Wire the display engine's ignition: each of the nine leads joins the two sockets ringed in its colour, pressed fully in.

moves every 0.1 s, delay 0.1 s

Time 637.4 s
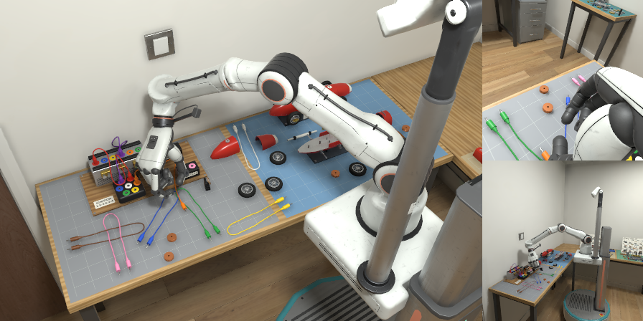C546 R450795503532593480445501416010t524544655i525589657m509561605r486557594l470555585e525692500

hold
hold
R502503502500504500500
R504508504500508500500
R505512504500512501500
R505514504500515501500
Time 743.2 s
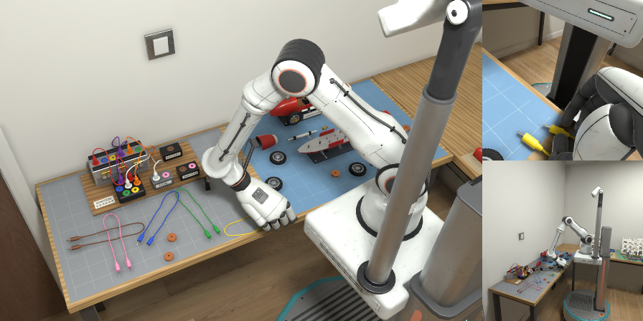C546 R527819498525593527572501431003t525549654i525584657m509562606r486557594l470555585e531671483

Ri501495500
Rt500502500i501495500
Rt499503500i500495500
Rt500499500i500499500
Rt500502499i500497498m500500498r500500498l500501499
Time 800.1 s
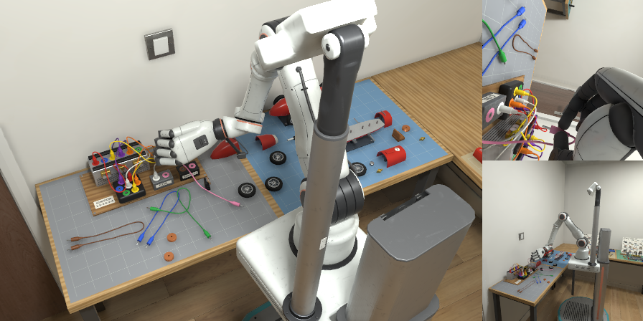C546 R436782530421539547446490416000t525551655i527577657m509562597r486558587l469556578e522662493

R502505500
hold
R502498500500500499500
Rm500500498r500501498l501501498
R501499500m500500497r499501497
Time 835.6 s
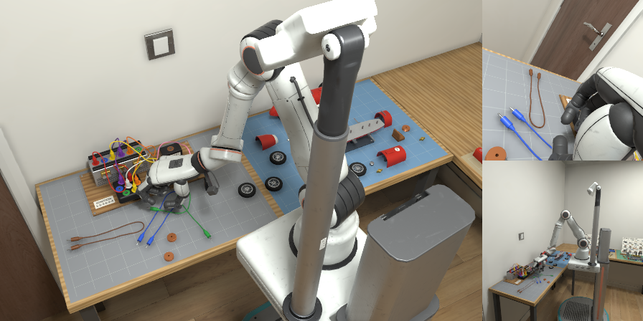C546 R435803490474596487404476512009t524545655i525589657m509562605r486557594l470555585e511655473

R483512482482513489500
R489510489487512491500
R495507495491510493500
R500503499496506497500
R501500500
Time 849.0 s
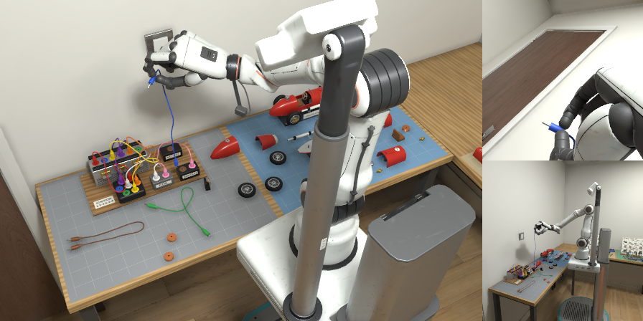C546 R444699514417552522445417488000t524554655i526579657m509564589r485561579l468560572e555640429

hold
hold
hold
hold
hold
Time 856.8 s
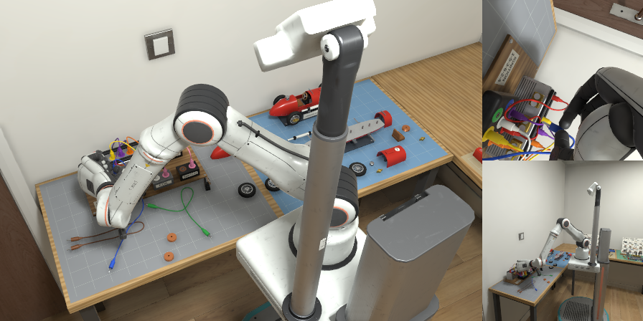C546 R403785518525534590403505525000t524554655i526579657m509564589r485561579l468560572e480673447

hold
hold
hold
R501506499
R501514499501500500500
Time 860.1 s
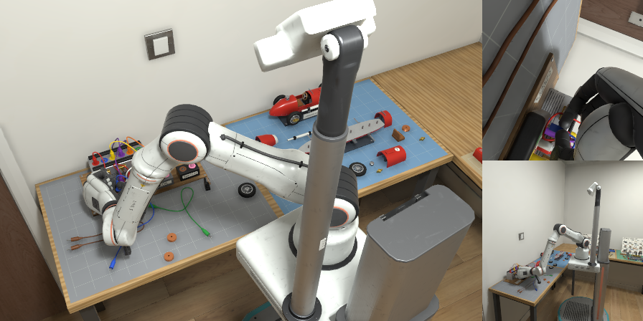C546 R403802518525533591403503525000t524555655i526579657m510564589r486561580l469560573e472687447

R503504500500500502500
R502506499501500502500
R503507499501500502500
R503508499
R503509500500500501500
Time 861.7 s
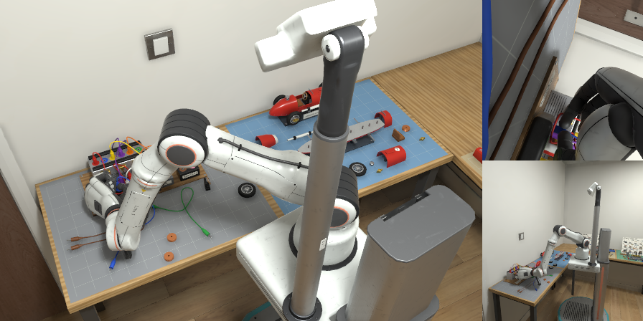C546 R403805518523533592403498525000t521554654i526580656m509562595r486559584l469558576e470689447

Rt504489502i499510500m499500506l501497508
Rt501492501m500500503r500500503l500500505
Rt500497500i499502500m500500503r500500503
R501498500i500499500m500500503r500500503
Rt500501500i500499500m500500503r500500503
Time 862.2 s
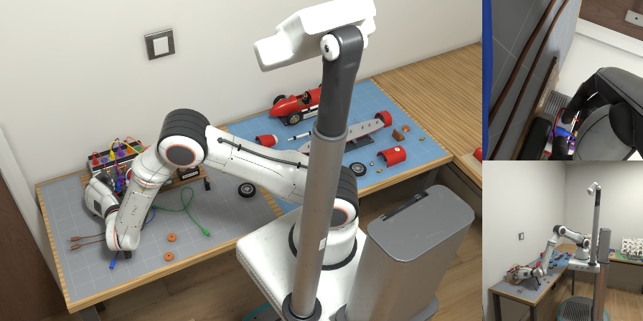C546 R403805517523533592403498525010t524544654i525590656m509561604r486558591l470555584e470689447

hold
hold
R501490497r500500501
R499481492
R496477480498498503500
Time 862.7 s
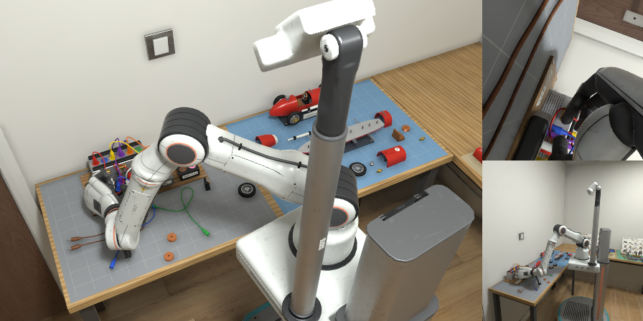C546 R402800515522533592403497524009t525545655i525589656m509561605r486557594l470555584e472686446

R496480470496494506500
R499484472492489512500
R505489480487486516500
R508493484482486516500
R508495483479486515500
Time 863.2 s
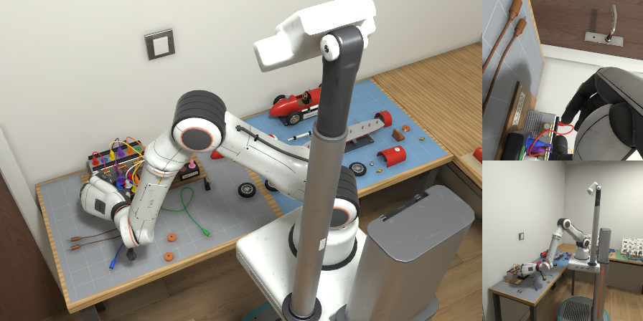C546 R401794502494552585403479507009t525545655i525589656m509561605r486557594l470555584e482671445

R508497481477488514500
R509499481475489513500
R508501481473491511500
R508502481472492508500
R507502480471493506500
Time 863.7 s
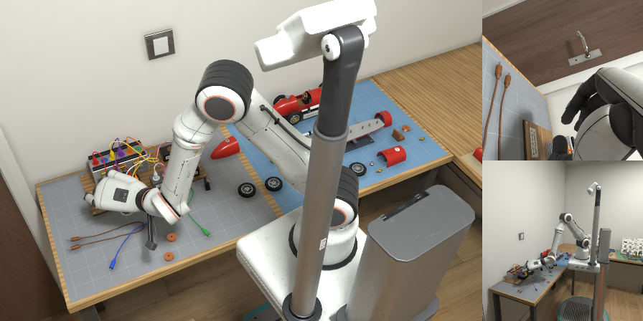C546 R403796489466579550409459502009t525545655i525589656m509561605r486557594l470555584e494660452

R507504480471494504500
R506506480470494501500
R506507479470495498500
R506508479472495495500
R505509479474495492500
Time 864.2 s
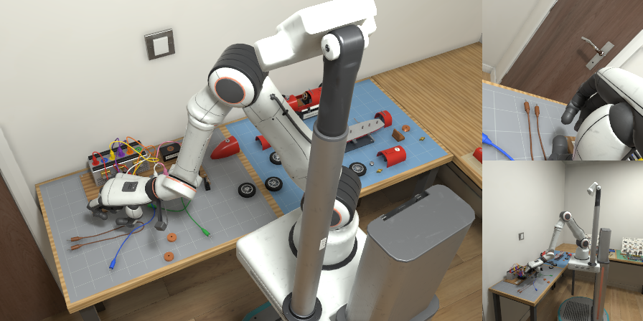C546 R405800474464593499408464514009t525545655i525589656m509561605r486557594l470555584e499658460

R504510481477496489500
R503511482480497487500
R502512484483497486500
R501513489488498486500
R501511495493499488500
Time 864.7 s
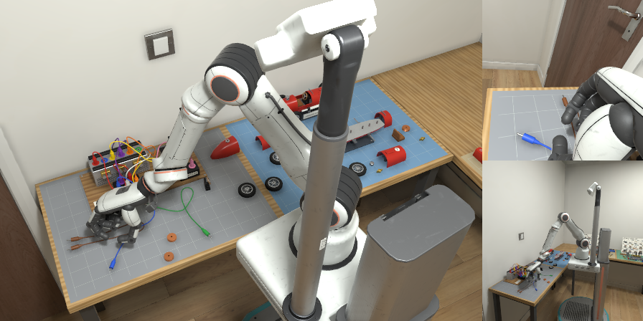C546 R408808463490593465401496516009t525545655i525589656m509561605r486557594l470555584e496662464

R501506498
R501500500499500499500
R501498500500500500500
hold
hold
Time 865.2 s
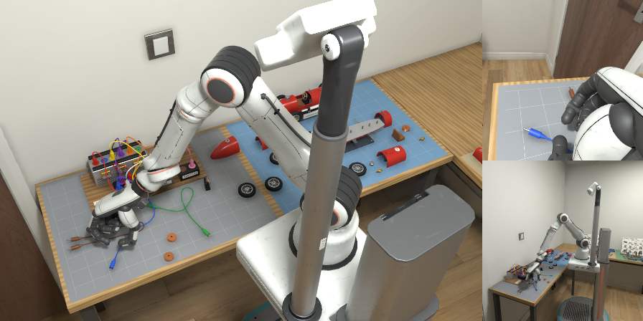C546 R408808463494593463401499516009t525545655i525589656m509561605r486557594l470555584e495663464

R500501494
R499505487500501500500
R498513481
R497519481500501500500
R498518486
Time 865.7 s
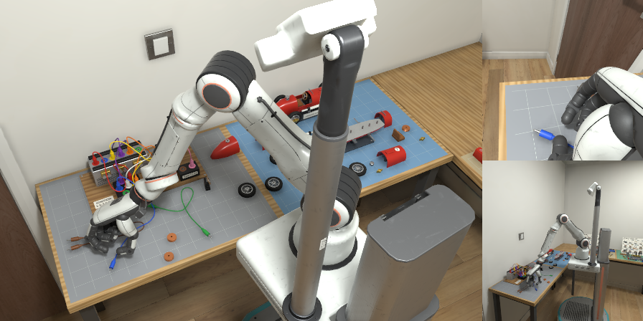C546 R406814456494593463401500517009t525545655i525589656m509561605r486557594l470555584e490666461

R500514494500501501500
R501509498
R501506499
hold
hold
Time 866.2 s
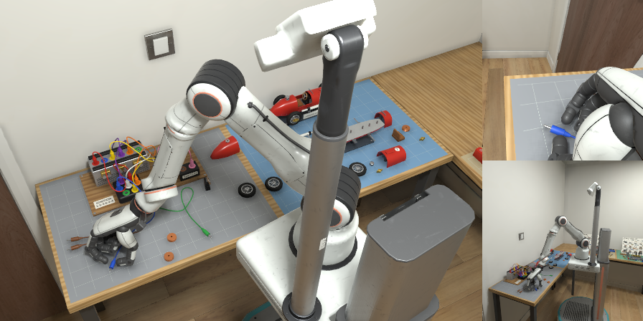C546 R406819454493593463402499518009t525545655i525589656m509561605r486557594l470555584e487669461

Rt499502500i500497500
Rt499504500i500495500
hold
Rt500504500i501495500
Ri501495500
Ri501495500
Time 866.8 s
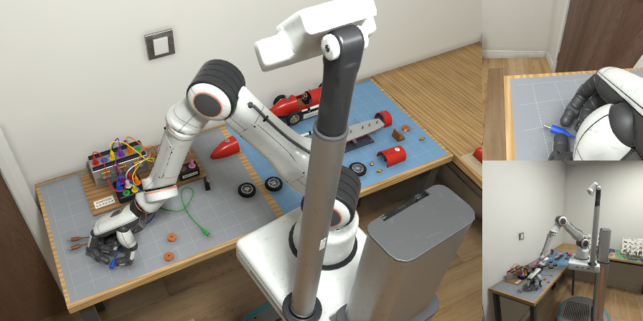C546 R406819454493593463402499518001t524549654i526583657m509561605r486557594l470555584e487669461

Rt500503500i500495500
Rt500503500i500495500
Rt499504500i500495500
Rt500501499i500497498m500501499r500500499
Rt500505497i501495496m500500496r500500496l501501497
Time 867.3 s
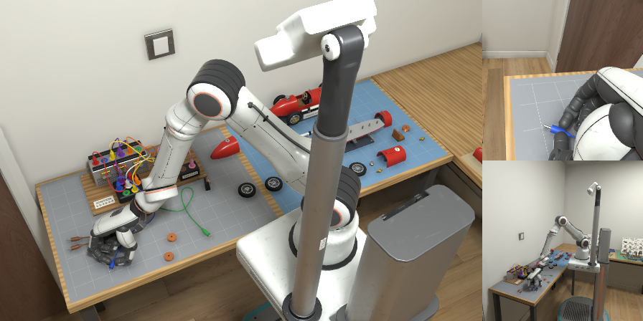C546 R406819454493593463402499518000t524551655i526579658m509561605r486557594l470555584e487669461

Rt501507496i502492495m500499495l501501496
Rt501505498i501495497m500500495r500500496
Rt500503499i500497499m500500495r500500496l501501496
Ri500497499m500500495r500500496
Rm500500496r500501496l500501497
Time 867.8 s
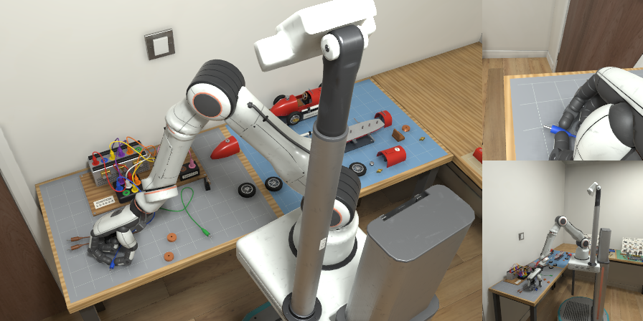C546 R406819454493593463402499518000t524552654i526578656m509561597r486557587l470557579e487669461

Rt501503499m500500496r500501496l500500497
R501498500m500500496r499501496l500501497
R501490500
R501480501501500501500t501504498i501496498m500501497r499501497l500501497
R501469506505500507500t501505498i501495498r500502498
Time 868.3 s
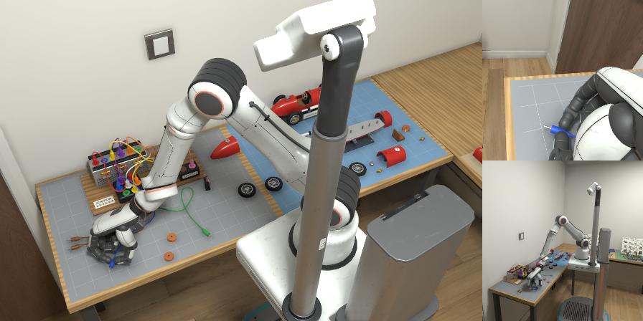C546 R406815454492593464402498518000t525551654i526578656m509562592r486558582l469558574e490666461

R502464510510501514500m500502498r500502498l500501498
R502463516515502516500m500502498
R500466524519503516500t501506498r499502499
R497470530522505514500t501507497i501493497
R496474536525506511500t501508497i501492496
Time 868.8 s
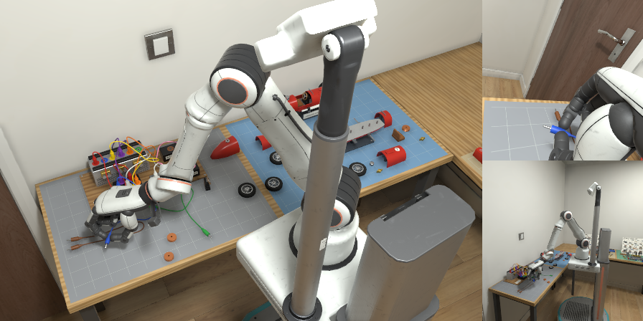C546 R404796466465593493407467517000t525552654i526578657m509564589r485561580l469559573e501656456

R495477538527507508500t501509496i502491495
R494481538527508505500t501510496r500500499
R494484538527510502500i502491495
R492486538527511499500
R491487539528512496500
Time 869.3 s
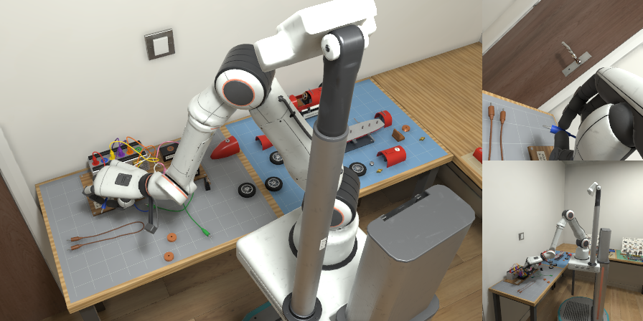C546 R400785490461582542413453511000t524552654i527577656m509564589r485561580l469559572e501655452

R490488538527513494500
R491490537525514492500
R490491538524515490500
R489492537521517489500
R488492538519519488500
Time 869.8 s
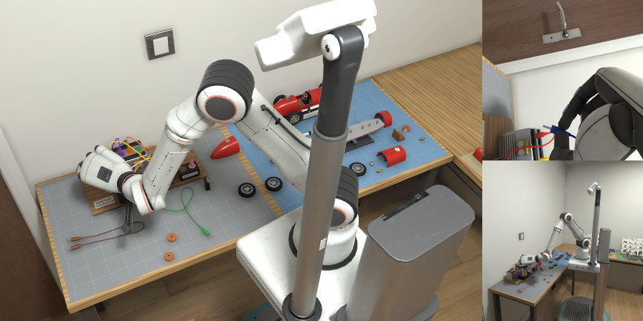C546 R395779513489558581409462516000t524552654i527577656m509564589r486561579l469559572e489664450

R489494537516521487500
R489495536512522486500
R488495534508522487500
R490496530504520488500
R492497526500519489500
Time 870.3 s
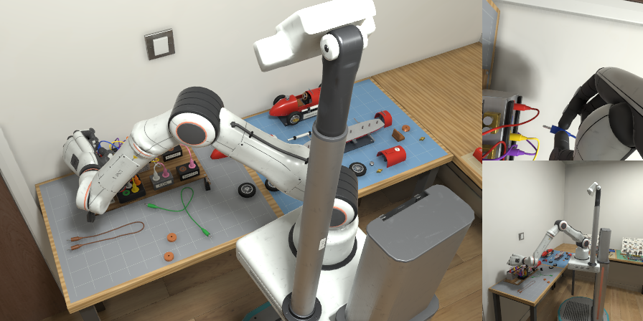C546 R391775534540539583415481550000t524552654i527577656m509564589r485561579l469559572e475682452

R494498520498516491500
R495499513496512493500
R498500507496508495500
R500499503
R501499500
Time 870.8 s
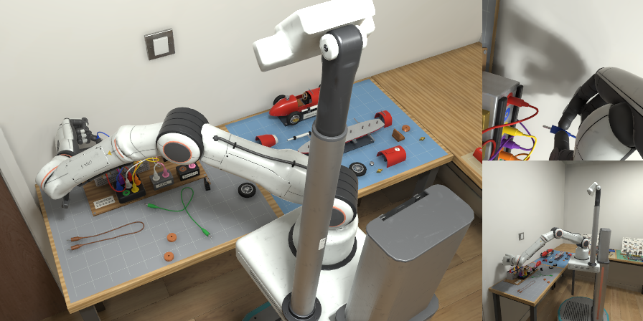C546 R390775539557539572424493564000t524552654i527577656m509564589r486561579l469559572e468696455

Rt502507497i501494497
Rt501505498i500496499
R501502499
R501509499499500499500t501505498
R500518499499500498500
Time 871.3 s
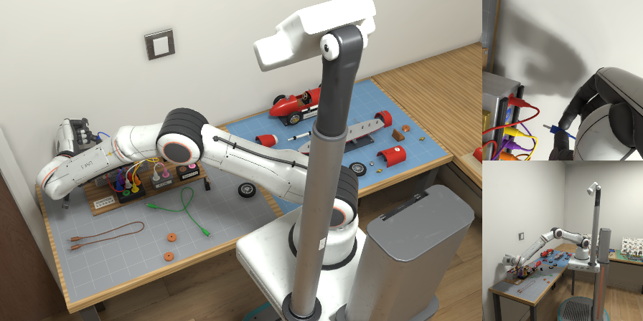C546 R390778539557539572423494564000t525552655i526578657m509564589r485561579l469559572e468697455

R500527500499500497500
R501528499
R502521499
R502512499t501506497i501495497
R502508500t501505498
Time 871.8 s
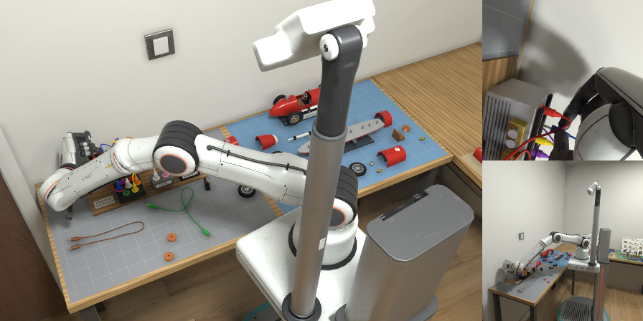C546 R390790539558537572423496564000t525552655i526578657m509564589r486561579l469559572e465706456

R501505500t500505498
R501504500
R501502500
hold
Ri501494497
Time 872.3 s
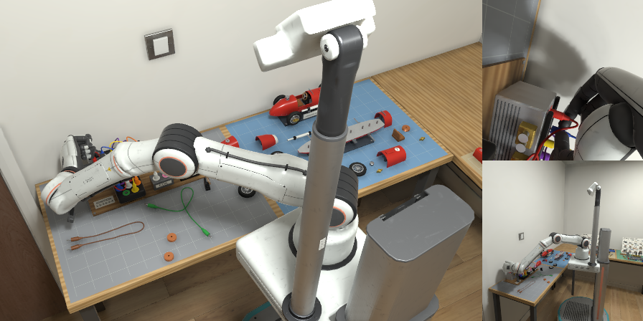C546 R390792539558538572423496564000t524552655i526577657m509564589r486561579l469559572e465708456

Rt501507498i501493497
Rt501508497i501492496
Rt502513494i503487493m500499502r500500501l501499501
R502501499t503520489i504480488
R502502499t504525486i505476484m500500501
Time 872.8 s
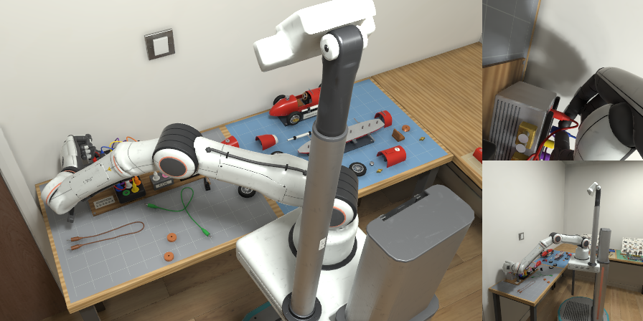C546 R390792539558538572423496564000t524553655i527577657m509563590r486561580l469559573e465708456

R502503499r500500499
Rt504525486m500501499l500501499
Ri505476484m500500499
R502501499r500501499
hold
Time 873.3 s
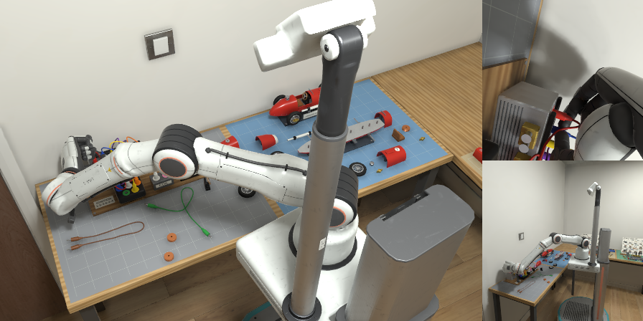C546 R390793539558538572423496564000t524553655i526577657m509564590r486561580l469559572e465708456

hold
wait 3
R502502499501500501500
R502504499
R502506499501500502500
R502507499501500502500
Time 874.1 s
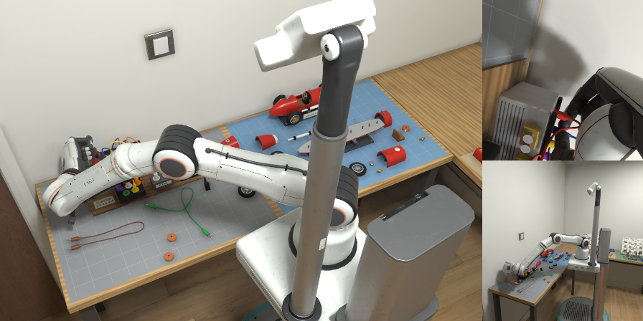C546 R390793539558538573423494564000t523553655i526577657m509564589r486561579l469560572e465709456

R502509498501500502500
R502510498502500501500
R502509498501500501500
R503510498
R503511499
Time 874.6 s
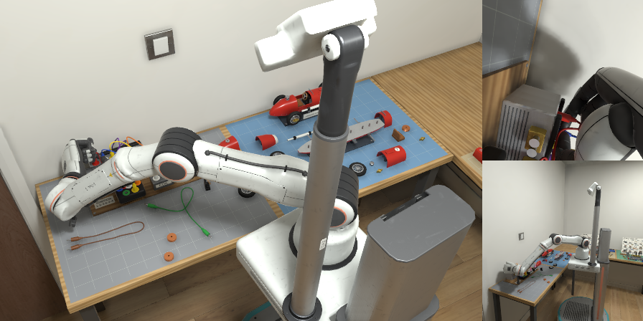C546 R390795538556537574423490563000t522553655i526577658m509564589r486561579l469560572e464710456

hold
R503511499
hold
hold
R502505499t507525486
R501500500t506518490i504483488m500500503r500499502l501499502
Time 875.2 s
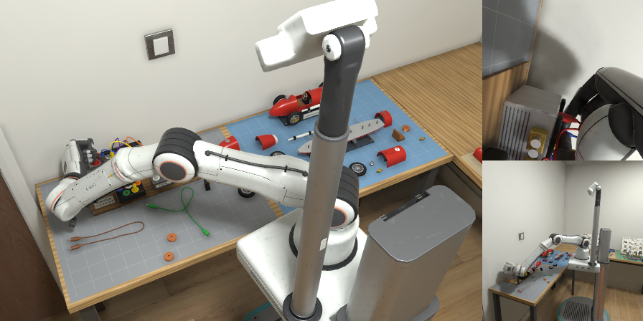C546 R390795538556538574423490564000t521553655i526577658m509564589r486561579l469560572e464710456

R501499500t505503497i501499495m500498510r499499506l501498505
R501499500501500500500t504493500i499510499m500498509r500497511l502495509
Rt503491501i498512499m499499512r500498507l501497509
Rt502490501i498511501m499500510r500499504
Rt502492501i499504500m499501510r500500503l500501504
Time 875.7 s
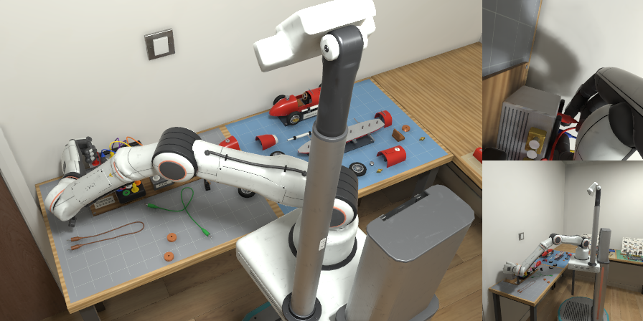C546 R389795538556537574423490563007t523547654i525589656m509561603r486558589l470555582e464710455

R503500500t503494501
Ri500499500m500502505r500500503
R503500501t503497501r500499502
Rt503498501
Rt504498501m500502502r500499501
R503499501t504499501m500502501
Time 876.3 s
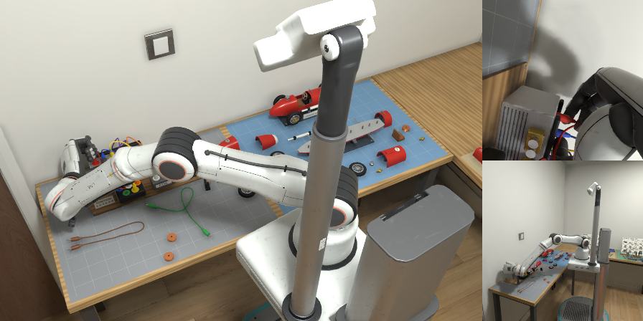C546 R389794538556537574423490563012t524543654i525590657m509562608r486557593l470556585e464710455

R501492499i500499500
R498484495t503500501m500501500
R490477485500500504500t500501501
R486475476499500508500t498502500m500499498
R496476475496500515500t497502500m500499498
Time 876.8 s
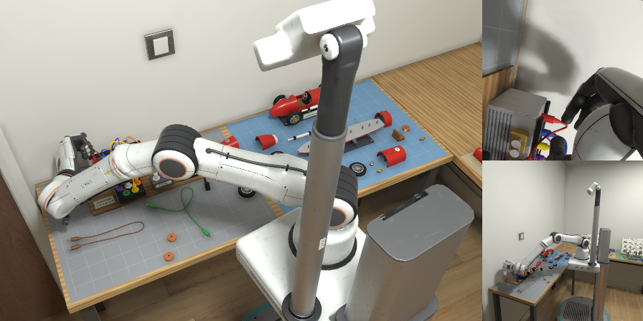C546 R385786532553541574424486563012t526543655i525589657m509563607r486557594l470556585e465704452

R513481481494500521500t498502499
R526486484493501525500
R534493482491502525500
R540499481489504524500
R543503482487505524500
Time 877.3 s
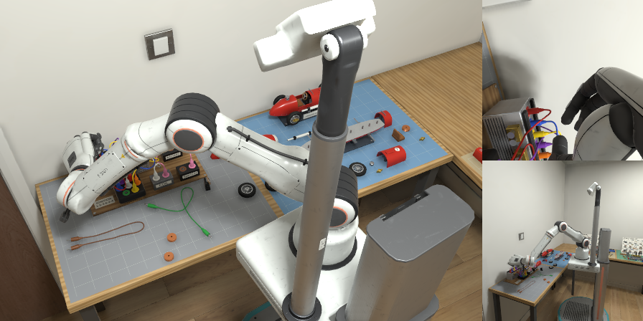C546 R397782521529570565436464568009t525545655i525589657m509562606r486557594l470556585e479676449

R544507483486507524500
R544509484486509523500
R542511486486510521500
R541514487485511520500
R540516487484513520500
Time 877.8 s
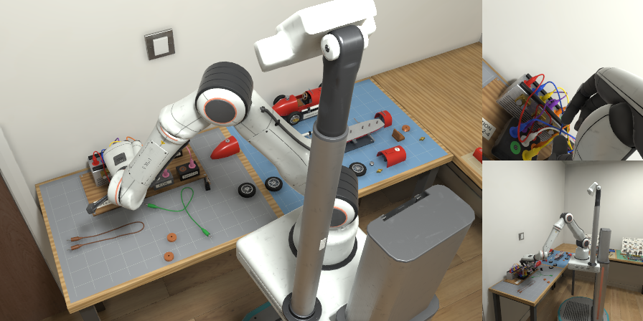C546 R418789511500591541464462585009t525545655i525589657m509562606r486557594l470556585e494659449

R539518488484514519500
R536520489484515518500
R533521491484517517500
R528523492485517516500
R523523494486517514500
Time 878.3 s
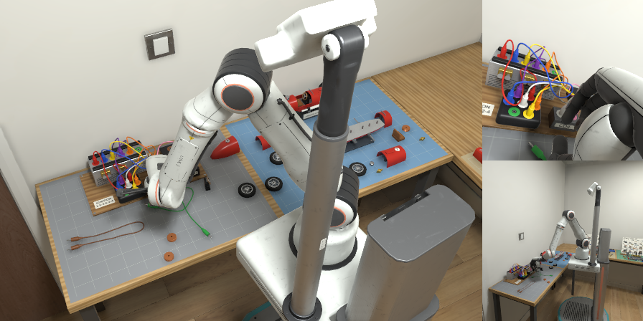C546 R435802504472595515505486599009t525545655i525589657m509562606r486557594l470556585e501655451

R517521496488516512500
R510516499491512509500
R505509500494507505500
hold
R501499500
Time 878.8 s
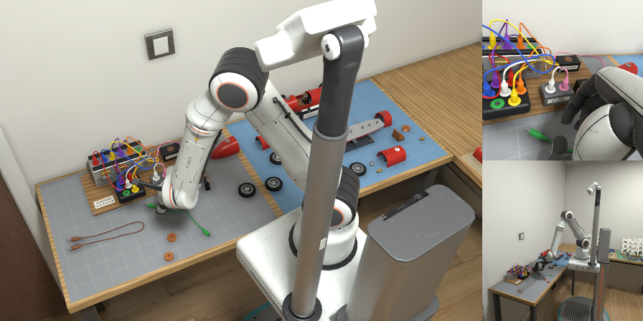C546 R438808503462592508521500598009t525545655i525589657m509562606r486557594l470556585e499656453

hold
hold
R497501501
R491503502500502500500
R485510503500504500500
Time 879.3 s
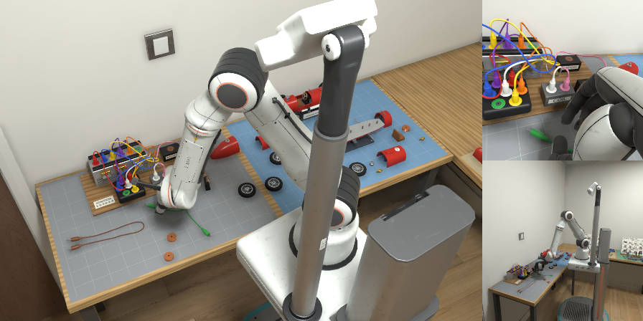C546 R436809504463592509522500597009t525545655i525589657m509562606r486557594l470556585e497658454

R481518504500507500500
R485520503500506500500
R493516502
R499511501
R501506500
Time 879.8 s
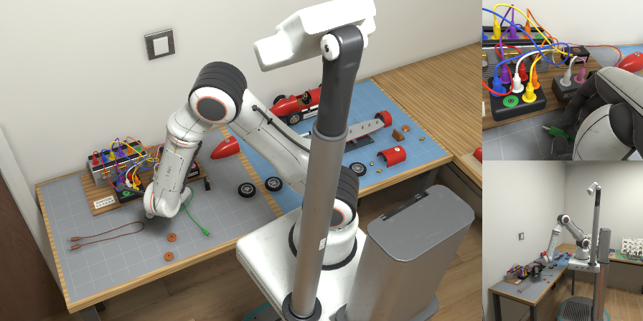C546 R430818505464593511529500596009t525545655i525589657m509562606r486557594l470556585e488666455

R501503500
hold
hold
Rt500503500i501496500
Rt500504500
Ri501495500
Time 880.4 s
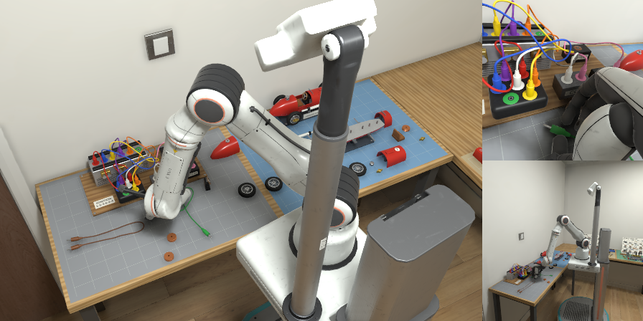C546 R430819505464592511529500596006t525547654i526586656m509562606r486557594l470556585e487667455

Rt500503500i500495500
Ri500495500
Rt499503500i500495500
Rt499503500i500495500
Rt499504500i500495500
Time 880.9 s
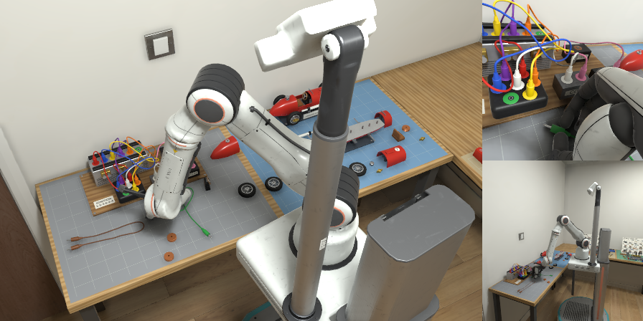C546 R430819505464592511529500596000t525550654i526580657m509562606r486557594l470556585e487667455

Rt500499500i500499500
Rt501503498i501497497m500500498r500500498l501500498
Rt501506497i501494496m500499495r500500496l501500496
Rt501508497i502493496r500500496
R501499500i501493497m500500495r500500496l501501496
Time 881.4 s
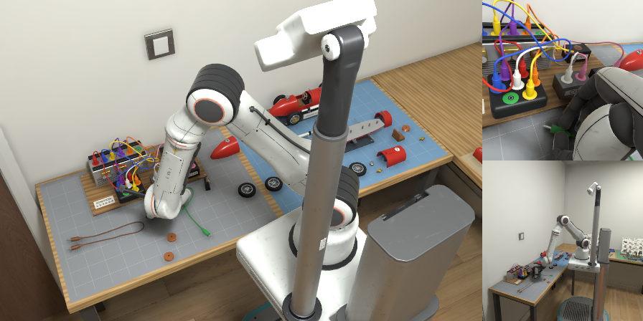C546 R430819505464593511529500596000t525551654i526578656m509561602r486557590l470556582e487667455

Rt500505499i500496499m500500495r500500496l501501496
Rt500502499i500498499r500500496
Rm500500496r500501496l500501497
Rt500503499m500500496r500501496l500501497
R501497500m500501496
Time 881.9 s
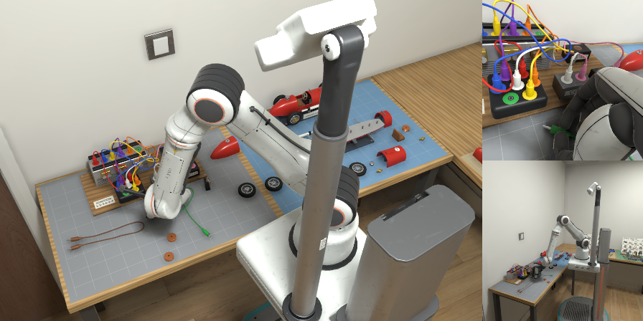C546 R430819505464593511529500596000t525551654i526578656m509562595r486558584l470558576e487667455

R501488500i500497499r499502498
R500480500502498498500
R499476500506490493500
R497477500509482489500i501496499
R495478500510479487500t501504499m500500501r500501501
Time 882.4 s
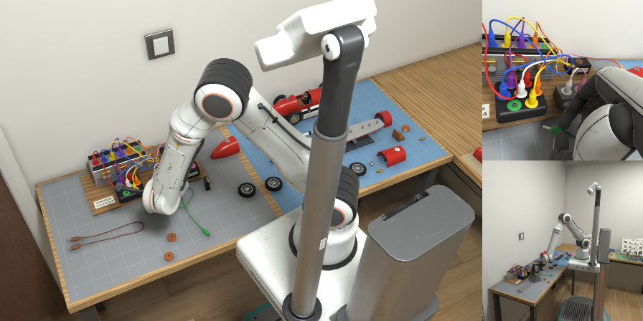C546 R429810505471595514515490598000t524551654i526578657m509562592r486559583l470558575e492661453

R494478500511478486500m500500502r500500502l500500501
R493480501512479486500m500500503l500499502
R491481502513480486500m500500503r500499502
R490482502513481487500m500500503r500500502l501499502
R489482502513481487500r500500502
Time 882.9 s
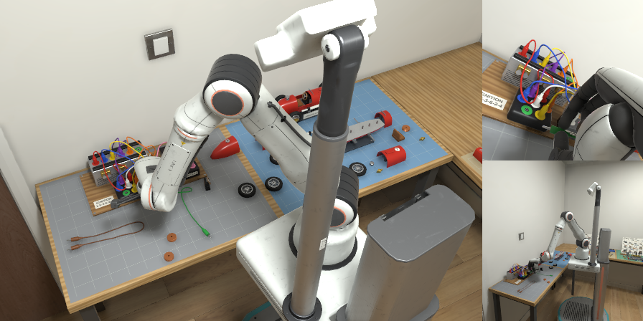C546 R426799507490595529470470591000t525551655i526578657m509562596r486558585l469557577e496658450

R489484502514482486500
R488485502514482485500i500496498
R488488502514483485500
R488488503515484485500
R487490503516484485500
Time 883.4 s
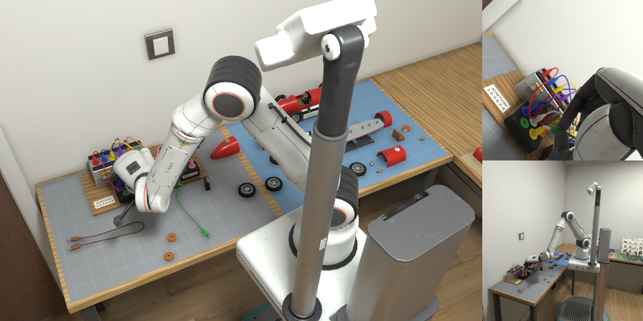C546 R418790510504583556430462561000t525551655i526578657m509562597r486559586l470557578e495658448

R487491503516484485500
R488493504516485485500
R488494504516486484500
R488495503516487484500
R489497503517487483500
